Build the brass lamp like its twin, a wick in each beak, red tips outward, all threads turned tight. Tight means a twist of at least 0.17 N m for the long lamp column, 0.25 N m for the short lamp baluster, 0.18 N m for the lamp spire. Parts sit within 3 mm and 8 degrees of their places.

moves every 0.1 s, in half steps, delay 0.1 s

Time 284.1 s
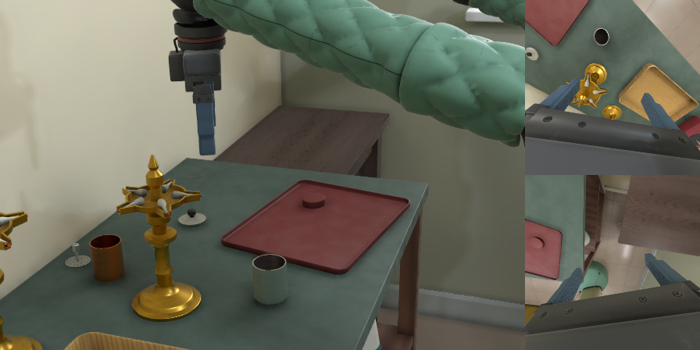C521 R533594682500600500497500600110e637563750 L479580496500600500506500400110e580552424

hold
hold
hold
hold
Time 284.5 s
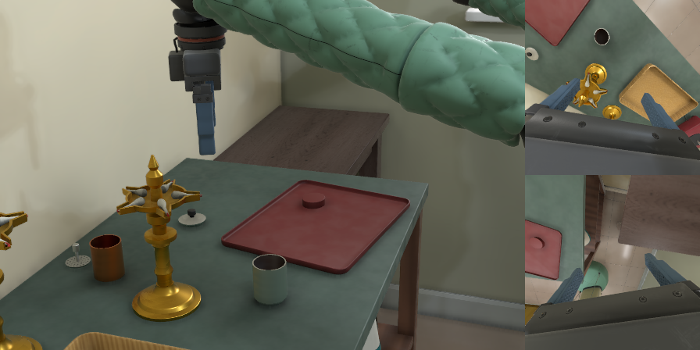C521 R533594682500600500497500600110e637563750 L479580496500600500506500400110e580552424

hold
hold
hold
hold
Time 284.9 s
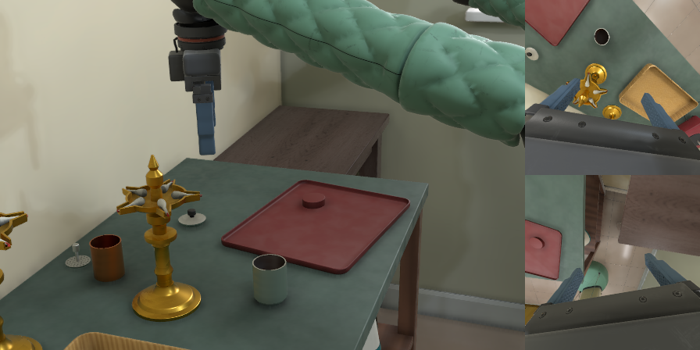C521 R533594682500600500497500600110e637563750 L479580496500600500506500400110e580552424

done
